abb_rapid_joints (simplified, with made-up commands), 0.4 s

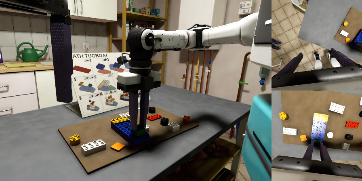R joints 81 59 -87 121 -96 88 -82, 383 -238 70, 0 0 -100, -59 -81 0, 25. L joints 113 29 -95 100 -70 92 -110, 429 99 234, 0 0 -100, 0 -100 0, 128. Torso joints 342. Base. Camera 236 251 318, 30 -92 -26, -95 -32 3
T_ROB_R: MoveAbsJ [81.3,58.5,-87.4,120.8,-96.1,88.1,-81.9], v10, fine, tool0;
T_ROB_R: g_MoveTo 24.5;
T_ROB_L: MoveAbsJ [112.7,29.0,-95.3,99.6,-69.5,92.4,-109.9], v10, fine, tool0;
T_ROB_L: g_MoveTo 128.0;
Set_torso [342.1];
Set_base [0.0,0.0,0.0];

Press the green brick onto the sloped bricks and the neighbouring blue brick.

T_ROB_R: MoveAbsJ [80.6,58.1,-87.7,120.5,-96.9,87.6,-81.6], v20, fine, tool0;
T_ROB_R: g_MoveTo 0.0;
T_ROB_L: MoveAbsJ [112.7,29.0,-95.3,99.5,-69.5,92.4,-109.9], v10, fine, tool0;
Set_base [-0.2,-0.1,0.0];
